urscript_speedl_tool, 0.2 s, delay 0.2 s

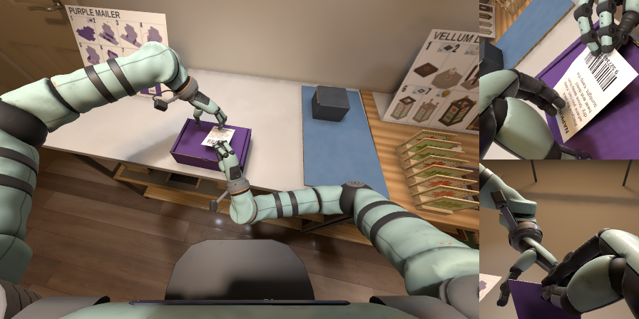R -68 383 270, -54 11 83, 21 -94 25, 0, tips 13 33 103, 18 41 105, 4 42 105. L -96 389 355, -9 100 0, -99 -9 4, 52, tips 13 -7 105, 18 -71 105, 3 -72 105. Base. Head 0 49. Camera 1295, 0 86 51, 100 0 0

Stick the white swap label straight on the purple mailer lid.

speedl(in_tool([0.000, 0.000, 0.000, 0.00, 0.00, 0.00]), a=5) # right
rq_move(255) # right
set_thumb([0.000, 0.000, 0.000]) # right
set_index([0.001, -0.005, -0.004]) # right
set_middle([0.000, 0.000, 0.000]) # right
speedl(in_tool([0.000, -0.004, 0.018, 0.00, 0.00, 0.00]), a=5) # left
rq_move(88) # left
set_thumb([0.000, 0.000, 0.000]) # left
set_index([0.000, 0.000, 0.000]) # left
set_middle([0.000, 0.000, 0.000]) # left
set_base([0.000, 0.000, 0.00])
set_head([0.00, 0.00])
